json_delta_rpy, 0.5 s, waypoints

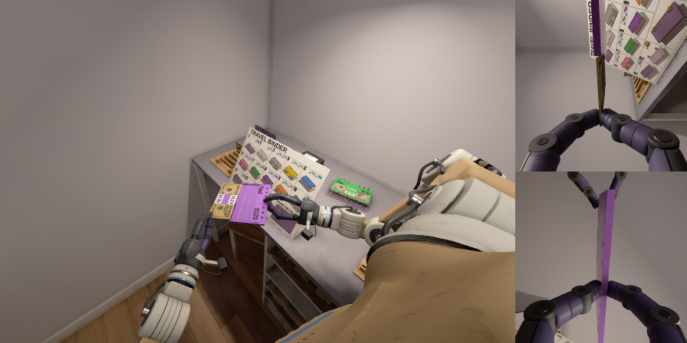R 358 -334 225, 84 55 2, 3 -8 100, 0, tips 0 -5 145, 0 10 146. L 423 -173 228, 66 -75 -2, -5 -1 -100, 0, tips 0 6 144, 0 -6 146. Base. Head -40 39. Camera 79 -59 669, 59 -50 -63, -65 -76 0

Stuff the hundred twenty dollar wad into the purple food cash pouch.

{"right": {"position": {"x": 14.4, "y": 14.0, "z": 6.0}, "rotation": {"roll": 0.1, "pitch": 0.0, "yaw": 0.0}, "thumb": {"thumb_x": 0.0, "thumb_y": 27.6, "thumb_z": -18.5}, "index": {"index_x": 0.0, "index_y": -42.2, "index_z": -32.1}}, "left": {"position": {"x": -0.1, "y": -0.2, "z": 0.7}, "rotation": {"roll": 0.1, "pitch": -0.1, "yaw": 0.0}, "thumb": {"thumb_x": 0.0, "thumb_y": -27.6, "thumb_z": -18.5}, "index": {"index_x": 0.0, "index_y": 41.9, "index_z": -35.0}}, "base": {"forward": -0.4, "left": 0.1, "turn_left": 0.0}, "head": {"pan": 0.1, "tilt": 0.0}}
